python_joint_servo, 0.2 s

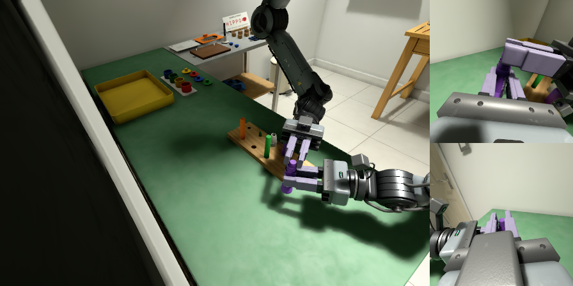R joints 11 22 -97 79 66 6 33, 352 13 159, 87 49 0, 49 -87 2, 18. L joints -16 6 -8 76 -48 15 160, 358 15 105, 57 -81 -14, -82 -58 0, 25. Torso joints 584. Base. Camera 674 212 535, -38 -64 -67, -82 56 -8
right.servo_j([0.188, 0.379, -1.685, 1.387, 1.160, 0.107, 0.568])
right.gripper.move(0.018)
left.servo_j([-0.281, 0.097, -0.141, 1.334, -0.830, 0.267, 2.796])
left.gripper.move(0.025)
torso.move(0.584)
base.move(0.000, 0.000, 0.000)

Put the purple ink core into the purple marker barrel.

right.gripper.move(0.043)
left.gripper.move(0.000)
